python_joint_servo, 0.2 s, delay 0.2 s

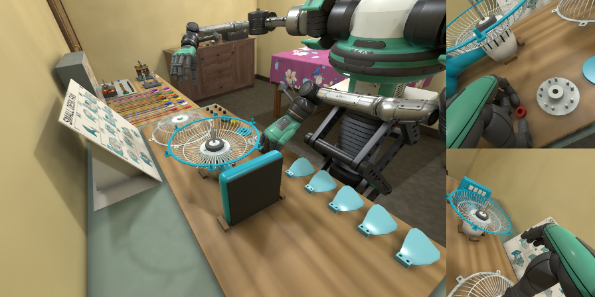R joints 88 83 -82 89 143 -53 -66, 529 -355 1036, 25 33 -91, 55 72 42, 96, tips 15 -12 123, 21 106 124, 4 106 125, -13 107 122, -28 104 102. L joints 78 23 -103 118 26 -79 110, 388 -67 830, 0 -20 -98, -100 -1 0, 15, tips 17 -26 106, 17 -68 108, 6 -43 75, -10 -40 66, -21 -39 60. Torso joints 258. Base. Camera 773 372 1246, -36 -74 -57, -87 48 -9
right.servo_j([1.531, 1.453, -1.425, 1.555, 2.490, -0.927, -1.157])
right.gripper.move(0.096)
right.move_thumb(0.015, -0.012, 0.123)
right.move_index(0.021, 0.106, 0.124)
right.move_middle(0.004, 0.106, 0.125)
right.move_ring(-0.013, 0.107, 0.122)
right.move_little(-0.028, 0.104, 0.102)
left.servo_j([1.355, 0.405, -1.790, 2.055, 0.459, -1.383, 1.917])
left.gripper.move(0.015)
left.move_thumb(0.017, -0.026, 0.106)
left.move_index(0.017, -0.068, 0.108)
left.move_middle(0.006, -0.043, 0.075)
left.move_ring(-0.010, -0.040, 0.066)
left.move_little(-0.021, -0.039, 0.060)
torso.move(0.258)
base.move(0.000, 0.000, 0.000)

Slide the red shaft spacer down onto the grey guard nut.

right.servo_j([1.531, 1.451, -1.425, 1.552, 2.491, -0.928, -1.158])
left.servo_j([1.346, 0.400, -1.791, 2.046, 0.452, -1.379, 1.916])
left.move_thumb(0.017, -0.025, 0.106)
left.move_middle(0.006, -0.044, 0.075)
